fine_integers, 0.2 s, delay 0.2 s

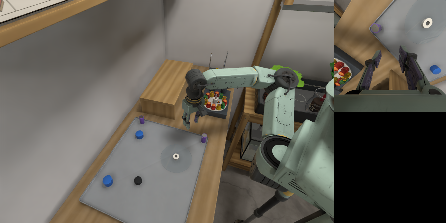R 592 -52 128, 0 -1 -100, 34 94 -1, 45. Base. Camera 295 427 762, 49 -51 -71, -74 -67 -3
59223,-5209,12751,5442,30881,-142,4536,0,0,0

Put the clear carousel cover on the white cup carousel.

57381,6371,10231,5453,30916,-4,4536,-2,-1,0
